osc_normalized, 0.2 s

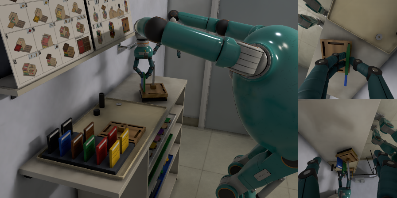R 619 -221 173, -14 55 -82, -97 -23 1, 126, tips 0 -75 146, 12 74 147, -12 74 147. L 577 89 137, -5 -5 -100, 78 62 -7, 3, tips 0 11 145, 12 -9 147, -12 -9 146. Base. Camera -140 1273 611, 46 -79 -40, -86 -51 3

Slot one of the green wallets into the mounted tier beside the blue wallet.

[0.000, 0.000, 0.000, 0.000, 0.000, 0.000, -1.00, 0.000, 0.000, 0.000, 0.000, 0.000, 0.000, 0.000, 0.000, 0.000, -0.006, -0.004, -0.038, -0.007, 0.012, 0.014, 1.00, 0.000, 0.000, 0.000, 0.000, 0.000, 0.000, 0.000, 0.000, 0.000, 0.000, 0.000, 0.000]
